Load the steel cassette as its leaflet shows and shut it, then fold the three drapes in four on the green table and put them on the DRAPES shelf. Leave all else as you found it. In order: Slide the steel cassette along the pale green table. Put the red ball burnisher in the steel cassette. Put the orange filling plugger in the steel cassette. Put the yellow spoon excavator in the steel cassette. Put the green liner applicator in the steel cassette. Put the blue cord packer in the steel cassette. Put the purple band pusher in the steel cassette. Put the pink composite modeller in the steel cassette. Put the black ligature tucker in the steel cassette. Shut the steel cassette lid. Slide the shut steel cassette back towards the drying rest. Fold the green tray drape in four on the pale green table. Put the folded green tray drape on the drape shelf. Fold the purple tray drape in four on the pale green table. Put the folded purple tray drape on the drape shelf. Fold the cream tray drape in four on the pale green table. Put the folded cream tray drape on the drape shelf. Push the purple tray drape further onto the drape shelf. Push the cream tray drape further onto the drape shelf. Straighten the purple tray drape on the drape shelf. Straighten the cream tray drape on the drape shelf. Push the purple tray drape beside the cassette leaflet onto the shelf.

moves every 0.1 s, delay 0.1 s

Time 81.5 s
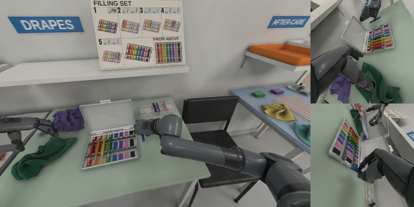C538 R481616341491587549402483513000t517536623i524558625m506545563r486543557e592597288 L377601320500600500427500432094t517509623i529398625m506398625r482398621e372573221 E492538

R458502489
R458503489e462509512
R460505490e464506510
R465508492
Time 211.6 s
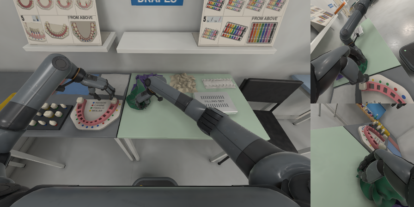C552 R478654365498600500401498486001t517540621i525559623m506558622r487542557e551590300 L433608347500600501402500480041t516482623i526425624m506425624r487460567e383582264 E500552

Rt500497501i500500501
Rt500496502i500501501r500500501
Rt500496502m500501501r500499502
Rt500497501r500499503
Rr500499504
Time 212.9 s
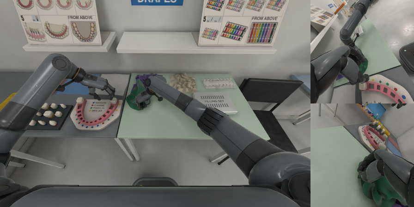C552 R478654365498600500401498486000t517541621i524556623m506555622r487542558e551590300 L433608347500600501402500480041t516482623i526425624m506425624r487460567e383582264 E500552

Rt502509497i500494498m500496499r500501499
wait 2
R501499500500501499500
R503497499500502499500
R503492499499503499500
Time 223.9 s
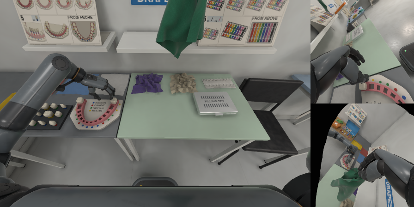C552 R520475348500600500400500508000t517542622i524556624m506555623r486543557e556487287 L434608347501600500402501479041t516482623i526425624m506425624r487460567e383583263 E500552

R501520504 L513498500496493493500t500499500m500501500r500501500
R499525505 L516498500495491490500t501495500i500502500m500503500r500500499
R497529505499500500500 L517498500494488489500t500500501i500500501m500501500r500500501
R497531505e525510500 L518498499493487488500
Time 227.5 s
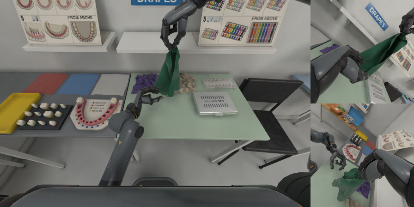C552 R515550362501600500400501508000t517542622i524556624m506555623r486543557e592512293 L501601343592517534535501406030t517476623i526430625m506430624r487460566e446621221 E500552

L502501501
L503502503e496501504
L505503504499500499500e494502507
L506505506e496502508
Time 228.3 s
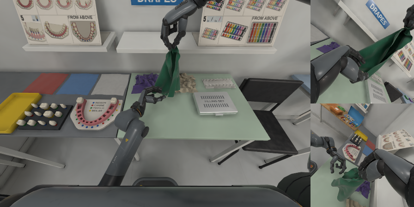C552 R515549362501600500400501508000t517542622i524556624m506555623r486543557e592512293 L506605347592517534535499406030t517476623i526430625m506430624r487460566e443622226 E500552

L512505506t500495499i500503499m500502499e499501510
L514504504t500501500i500499500m500501500e501501509
L515503502i500499500e503501507
L515501501t500502501i500499501e504500506
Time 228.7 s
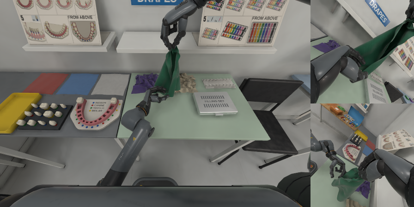C552 R515549362501600500400501508000t517542622i524556624m506555623r486543557e592512293 L511607350592517534535500406025t517473623i525432624m506431624r487460566e443623230 E500552

L512501501t500497500i500501500e506500504
L510501501t500500501i500501500e508500502
L508500500t500501500e508500500
L506500500t500502500e506499500
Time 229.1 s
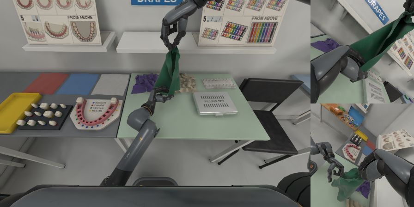C552 R515549362501600500400501508000t517542622i524556624m506555623r486543557e592512293 L516607350592517534535499406025t517474624i525432625m506431624r487460566e445623232 E500552

L503501500e503500500
Le501500500
hold
hold
hold
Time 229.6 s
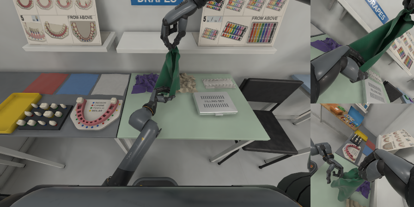C552 R515550362501600500400501508000t517542622i524556624m506555623r486543557e592512293 L518608350592517534535500406027t517475624i525432625m506431624r487460566e447623232 E500552

Lt500499500
L502500500t500498500i500501500
L504499499500501500500t500493499i500503500m500502500r500500499
L505499499t500495500i500505500m500504500r500500501
L504500499t500496500r500500501
L503500499i500503500m500504500r500500501
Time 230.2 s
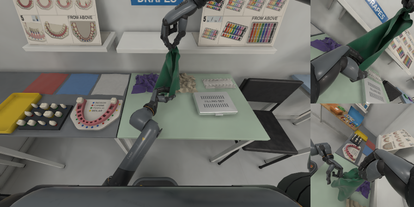C552 R515550362501600500400501508000t517542622i524556624m506555623r486543557e592512293 L519607350593517534534499406020t517470623i525435625m506433624r487460566e447623233 E500552

Lt500498500m500501500
L500500500t501492498i500504499m500503499r500500498
Lt500497500i500503500m500504500r500500499
Lt500497500i500505500r500500501
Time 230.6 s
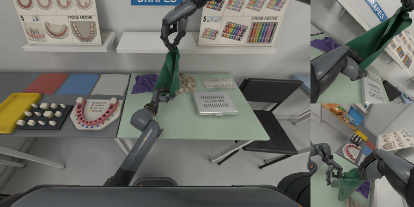C552 R515550362501600500400501508000t517542622i524556624m506555623r486543557e592512293 L520607350593517534534500406013t517467623i525438625m506436624r487460567e448623232 E500552

Lt499499501m500503501r500500501
Lt499497500i500505500m500504500
Lt500497500i500505500m500504500
Lt500496500i500505500m500505500
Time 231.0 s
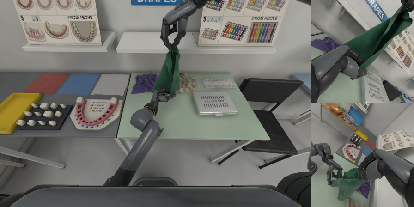C552 R515550362501600500400501508000t517542622i524556624m506555623r486543557e592512293 L520607350593517534534499406005t517464623i524443625m506441624r487460567e448623232 E500552

Lt500496500i499505500m500504500
Lt500496500i499506499m500505500
Lt500494500m500505500
Lt500498500m500506500
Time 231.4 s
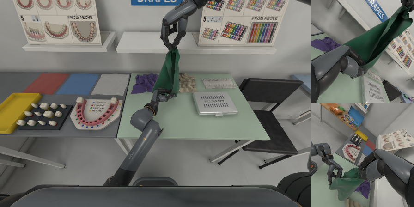C552 R515550362501600500400501508000t517542622i524556624m506555623r486543557e592512293 L520607350593517534534499406000t517462624i524447626m506446625r487460567e448623232 E500552

Lt500498499i500503499m500507499
Lt501488496i499506498m500505497r500500499
Lt502481494i499509497m500506496r500500497
Lt503477492i499512496m500507495
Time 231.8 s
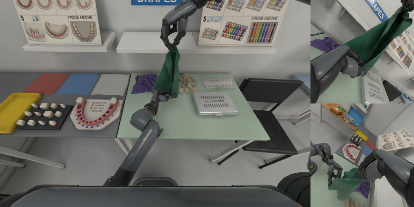C552 R515550362501600500400501508000t517542622i524556624m506555623r486543557e592512293 L520607350593517534534500406000t516464625i524448625m506450626r487460567e448623232 E500552

Lr500500497
Lr500500497
Lr500500497
Lr500500497
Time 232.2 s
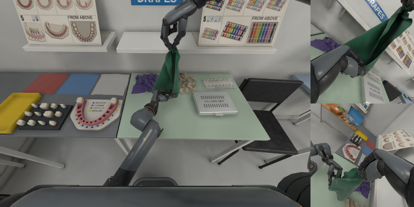C552 R515550362501600500400501508000t517542622i524556624m506555623r486543557e592512293 L520607350593517534534499406000t516462625i524448625m506449625r487460563e448623232 E500552

Lr500500497
hold
Lr500499497
hold
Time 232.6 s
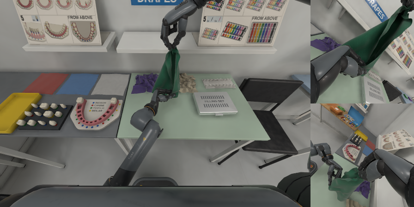C552 R515550362501600500400501508000t517542622i524556624m506555623r486543557e592512293 L520607350593517534534499406000t516462625i524448625m506449625r487459558e448623232 E500552

hold
Lr500499499
hold
Lr500498499
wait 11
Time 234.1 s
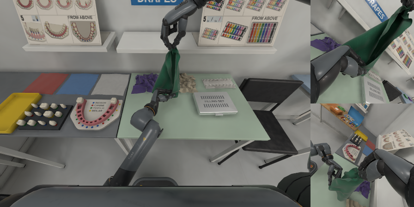C552 R515550362501600500400501508000t517542622i524556624m506555623r486543557e592512293 L520607350593517534534499406000t516462625i524448625m506449625r486457556e448623232 E500552

hold
hold
hold
hold
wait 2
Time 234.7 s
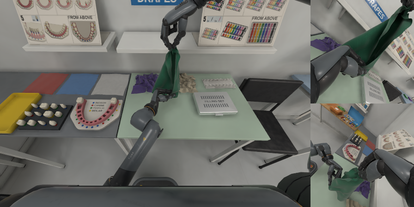C552 R515550362501600500400501508000t517542622i524556624m506555623r486543557e592512293 L520607350593517534534499406000t516462625i524448625m506449625r486457556e448623232 E500552

hold
hold
hold
hold
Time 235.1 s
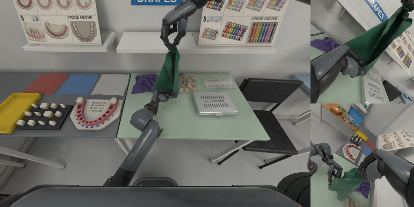C552 R515550362501600500400501508000t517542622i524556624m506555623r486543557e592512293 L520607350593517534534499406000t516462625i524448625m506449625r486457556e448623232 E500552

hold
hold
hold
hold
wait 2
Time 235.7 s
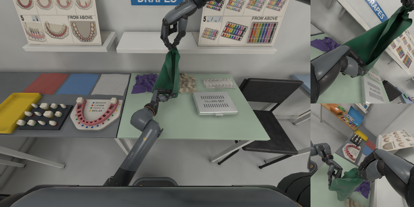C552 R515550362501600500400501508000t517542622i524556624m506555623r486543557e592512293 L520607350593517534534499406000t516462625i524448625m506449625r486457556e448623232 E500552

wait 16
R501499500500502501500 L497499500501500502500
R503499500500504501500 L494499500501501504500
R505500499501506501500 L491498499501502506500e479501509
R506500498501509501500 L488498499501502508500e473500512
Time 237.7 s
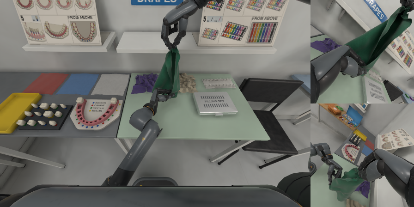C552 R515549362500600500401500511000t517542622i524556624m506555623r486543557e593512292 L518607350592519533534501406000t516462625i524448625m506449625r486457556e446623233 E500552

R507500498501512501500 L485497499501503511500e470499514
R508501498502513501500 L483495500501504512500e468497516
R509502498502514501500 L482494500501504513500e466495518
R509502497501514501500 L482494500501503513500e467492518
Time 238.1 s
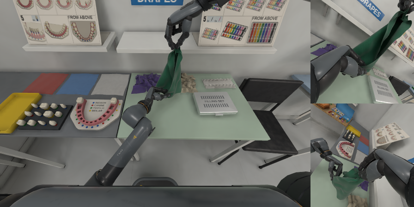C552 R518550361498600502404498528000t517542622i524556624m506555623r486543557e598510287 L512606350590532530529507405000t516462625i524448625m506449625r486457556e433622239 E500552

R508503497501514502500 L482493500501503513500e468491518
R508503498502514502500 L482492500502504513500
R508505498502514501500 L483492501502504513500
R507505497502514501500 L484492501501504513500
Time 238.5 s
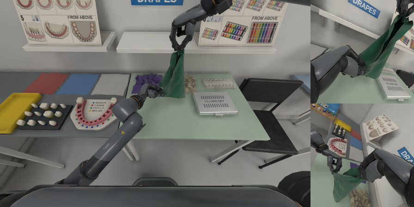C552 R522551360497600505412495548000t517542622i524556624m506555623r486543557e603509280 L504604350583549526522515404000t516462625i524448625m506449625r486457556e419618247 E500552

R507506497501514501500 L484491500501504513500
R507506497501514501500 L484490500501504513500
R506506497502514501500 L485490501501503513500
R505507496502514501500e505497489 L485490501501503513500
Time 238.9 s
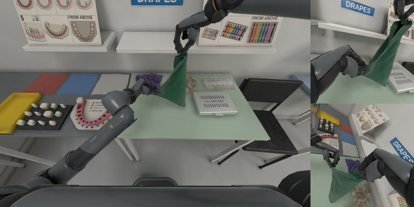C552 R525554359496600507425492565000t517542622i524556624m506555623r486543557e606509275 L496600350573564523513520403000t516462625i524448625m506448625r486457556e408612254 E500552

R505507496502514501500 L485489501501504513500
R505508496501514502500 L486489501501504513500
R505509497501515502500 L487488501502504513500
R504509497502514501500 L487488502502504513500t503479493
